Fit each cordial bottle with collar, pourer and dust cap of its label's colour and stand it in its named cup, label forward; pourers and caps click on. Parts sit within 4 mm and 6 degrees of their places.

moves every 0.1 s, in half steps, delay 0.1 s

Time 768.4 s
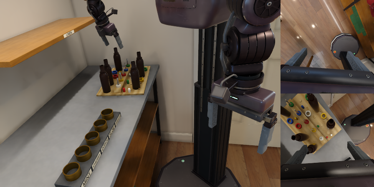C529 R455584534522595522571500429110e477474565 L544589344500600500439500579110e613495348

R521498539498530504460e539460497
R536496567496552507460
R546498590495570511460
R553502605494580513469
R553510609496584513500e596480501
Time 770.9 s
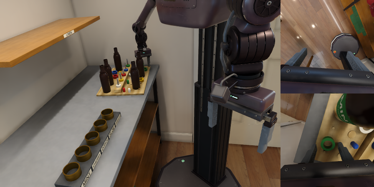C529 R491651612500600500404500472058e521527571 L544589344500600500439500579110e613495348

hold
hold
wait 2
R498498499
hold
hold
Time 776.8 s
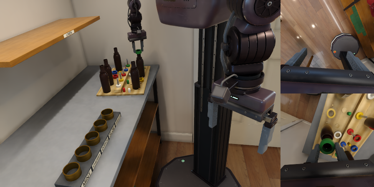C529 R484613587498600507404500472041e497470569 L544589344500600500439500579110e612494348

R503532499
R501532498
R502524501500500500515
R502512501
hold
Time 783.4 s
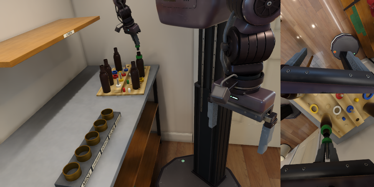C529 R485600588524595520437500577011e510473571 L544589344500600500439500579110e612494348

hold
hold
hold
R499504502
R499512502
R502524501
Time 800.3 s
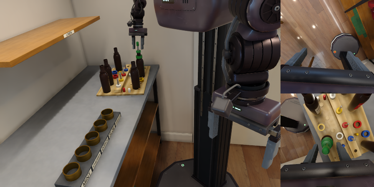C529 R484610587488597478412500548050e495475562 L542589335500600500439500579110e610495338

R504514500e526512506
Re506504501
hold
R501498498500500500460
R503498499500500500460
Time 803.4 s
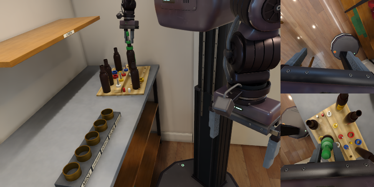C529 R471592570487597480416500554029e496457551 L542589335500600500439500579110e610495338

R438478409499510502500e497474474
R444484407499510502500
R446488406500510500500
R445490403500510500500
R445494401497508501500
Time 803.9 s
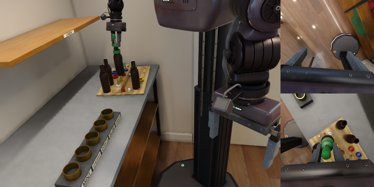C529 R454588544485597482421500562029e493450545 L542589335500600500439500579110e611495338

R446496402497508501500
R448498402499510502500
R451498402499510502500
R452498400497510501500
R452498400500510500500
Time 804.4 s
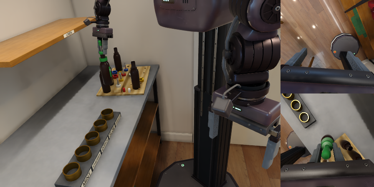C529 R439587516483597482427500568029e486454547 L542589335500600500439500579110e611495338

R453498398500510500500
R454498399499510502500
R455496397499510502500
R458498396497508501500
R460498397497508501500
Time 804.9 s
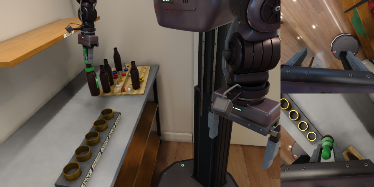C529 R426588488482597484434500575029e469470550 L542589335500600500439500579110e611495338

R465498409500508500500
R471496423500508500500
R477498430499508502500e458664459
R482498433499506502500e462634441
R485496432499504502500e459586430
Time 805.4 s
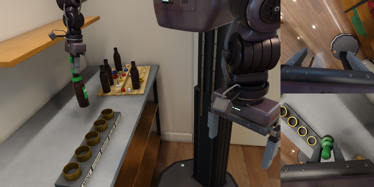C529 R417588465481597485440500580029e453510547 L542589335500600500439500579110e611496339

R486500435500506500500e456540431
R482498428500506500500e451512428
R483498422500506500500e448496420
R482498415499508502500e452492413
R483498404499508502500e455494402
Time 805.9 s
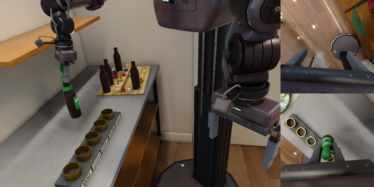C529 R411589445480597487445500583029e441521528 L542589335500600500439500579110e611496339

R486500394497508501500e460488388
R491500388497510501500e465472386
R497500389499510502500e473460379
R505502391499510502500e484454376
R514502391498510499500e496456377
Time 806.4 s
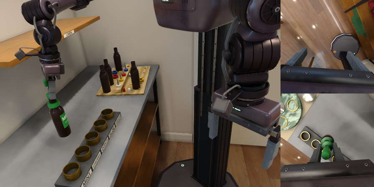C529 R408590415479597489453500588029e431516499 L542589335500600500439500579110e611495339

R523504395497510501500e510480382
R532508400499508502500e522502384
R543512414500508500500e529512398
R548514430498508499500e530512419
R539516457e522510446
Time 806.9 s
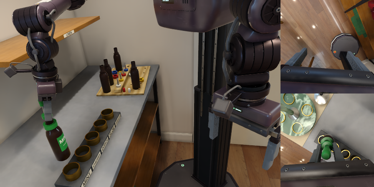C529 R416593387478597491461500592029e434511468 L542589334500600500439500579110e611496339

R526516479497502501500
R512508495
R504500502500500500500
hold
hold
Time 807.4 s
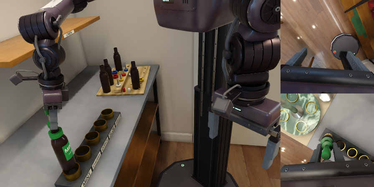C529 R421596382477597491462500593029e437513461 L542589335500600500439500579110e611496339

hold
hold
hold
R501496507
hold
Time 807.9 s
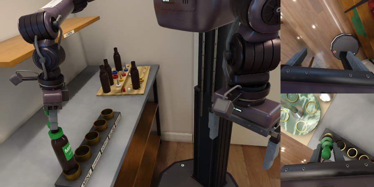C529 R421596382477597491462500593029e437513461 L542589334500600500439500579110e611496339

R500498504
hold
hold
R503498504500502500500
R504506506500504500500
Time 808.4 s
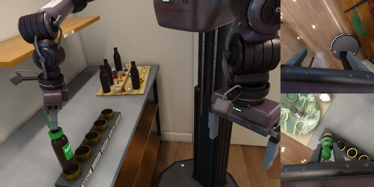C529 R421596382477597491462500593029e437513461 L542589334500600500439500579110e611496339

R506516510500506500500
R505518507
R503516504500502500500
R500518504500506500500
R500522504500514500500
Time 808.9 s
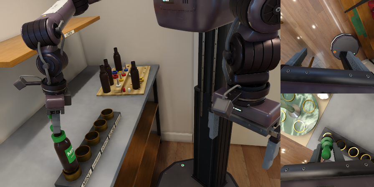C529 R422601383477597492466500594029e438515460 L542589334500600500439500579110e611496339

R501526503500522500500
R503530504499528502500
R503526504499524502500
R503518504500518500500
R501508503498510499500
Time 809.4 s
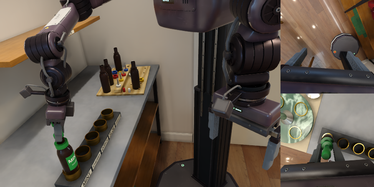C529 R422609383476597497486500599029e441520456 L542589334500600500439500579110e611496339

hold
hold
hold
R502498505500500500519
hold
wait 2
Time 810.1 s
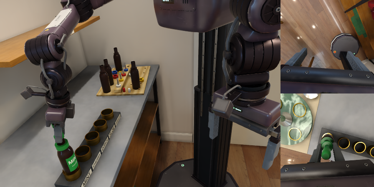C529 R422609383476597497489500599029e441521456 L542589334500600500439500579110e611496339

R501498503
hold
hold
hold
R503478504
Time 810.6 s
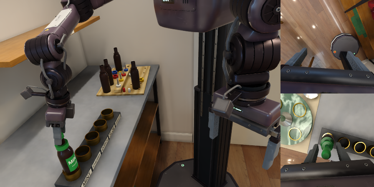C529 R422609383476597497489500599048e441521456 L542589334500600500439500579110e611495339

R508456506500496500503
R533446514501486498500
R561450526500474496500e480474526
R583462544501462494500e473460540
R595476565504454493500e471450548
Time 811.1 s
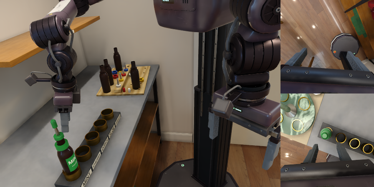C529 R431598386478597494475500597051e438516460 L542589334500600500439500579110e611495339

R590490588504450491500e472450560
R578498604504448491500e476466571 Le495494497
R566502614506448492500e480486580
R556502620507448490500e484492590
R544502623508448493500
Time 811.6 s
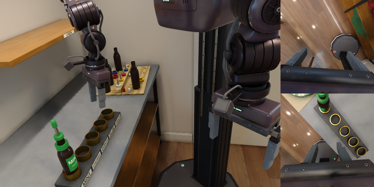C529 R453596411489599490433500574051e431506479 L542589335500600500439500579110e611496339

R536504625508448493500
R528504628507448495500
R520504629509450496500
R516506629509450496500
R512506629510448498500
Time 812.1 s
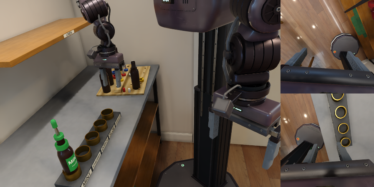C529 R460597445498600494406500534051e431505509 L542589335500600500439500579110e611496339

R509506630510448498500
R507508629510450498500
R504510630509450500500
R503510629508448502500
R501510628510448503500
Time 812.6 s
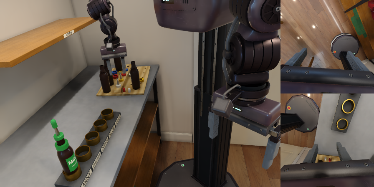C529 R462600480500600502401500486051e450505544 L542589335500600500439500579110e611496339

R501512628510448503500
R501514623507450504500e648460567
R501516623507450504500e632436539
R499516623508450506500e621428518
R498518620507450508500e614436504
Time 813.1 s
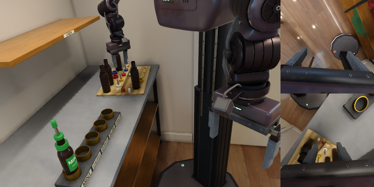C529 R462604514495600508418500442051e489496566 L542589335500600500439500579110e611495338

R500522621505450507500e585436491
R502524622505448507500e530422479
R502526622505448507500e475420474
R503530620504450509500e461448480
R502536617502450510500e474488494
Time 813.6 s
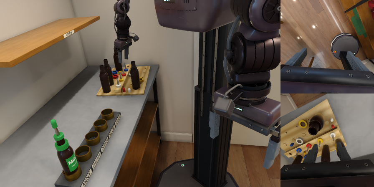C529 R463610548485598509453500411051e503476562 L542589335500600500439500579110e610495338

R505542614502450510500e484516505
R511550613502452510500e480538513
R512554606503456508500e477550515
R509544576502466505500e487550513
R502526546502480505500e525538513
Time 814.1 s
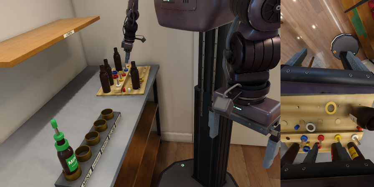C529 R465623578475597501496500400051e496481564 L542589335500600500439500579110e611495338

R499518529503490504500e594546513
R507520517500492500500e605556510
R513522513497492501500e561548504
R510520521499492502500e533540501
R504520524500490500500e534542499
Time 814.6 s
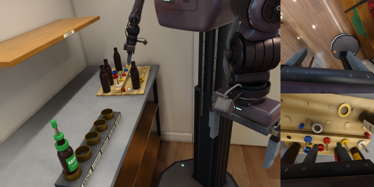C529 R466630585473596498507500400051e513494567 L542589335500600500439500579110e610495338

R501524525502490501500e532546498
R504548531501488503500e538580490
R508574538501486503500e536618482
R509576527499488502500e515614479
R504562511e502586479
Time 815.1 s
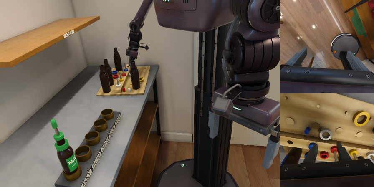C529 R467643593471596495517500402051e522514564 L542589335500600500439500579110e610495338

R501540503500498500500e499552484
hold
hold
R500498500
hold
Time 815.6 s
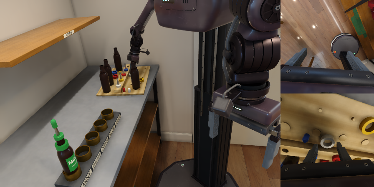C529 R468650593471596494519500402051e522527561 L542589335500600500439500579110e610495338

R500506500
R498514499e496518494
R498518499e497524492
R498516499e495522493
R500510500e496514496
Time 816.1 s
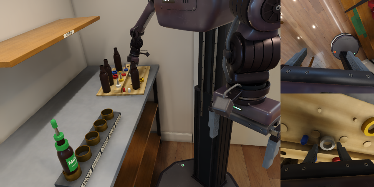C529 R467654593471596494519500402051e521530560 L542589335500600500439500579110e610495338

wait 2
R502500501500500500460
R502500501500500500460
R500498500500500500460
R500498500
hold
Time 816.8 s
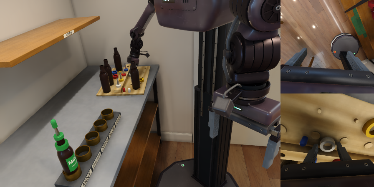C529 R467654593472596494519500402051e521532560 L542589335500600500439500579110e610494338

R502500501500500500460
R502500501500500500490
R502500501500500500490
R502500501500500500490
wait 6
R501496498
R504480497
R504458497e516454513
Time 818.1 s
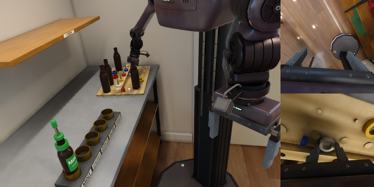C529 R467654593472596494519500402041e521531560 L542589335500600500439500579110e610494338

R504428496500498500500e519422521
R503402490500494500500e518400522
R503390481500490496500e515388514
R504388469501486494500e504378509
R507394454502478492500e479364503 Le498502499
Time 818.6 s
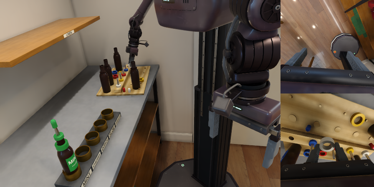C529 R468633591473596494523500403041e526510564 L542589335500600500439500579110e610495338

R510404440504468488500e446356495
R513422421505460485500e423364484
R515436407507456481500e425386476
R517454399512450481500e415408469
R518470393514444480500e391422463
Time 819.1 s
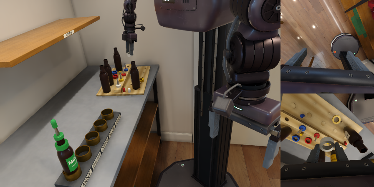C529 R471609573488599493552501414041e512474561 L542589335500600500439500579110e610495338

R521486392516444481500e392452466
R519498400516450486500e422486481
R514510427512462490500
R510518458507476495500
R506514483504488497500
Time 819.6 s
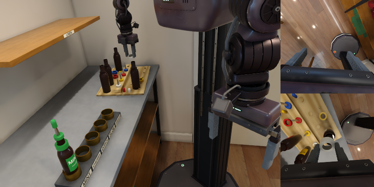C529 R474606546503600506585500447041e489464555 L542589334500600500439500579110e610495338

hold
hold
hold
hold
hold
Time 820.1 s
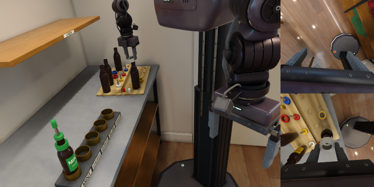C529 R475608544504600508588500452041e486466556 L542589335500600500439500579110e610495338

hold
R502502501
hold
hold
hold
R502504505
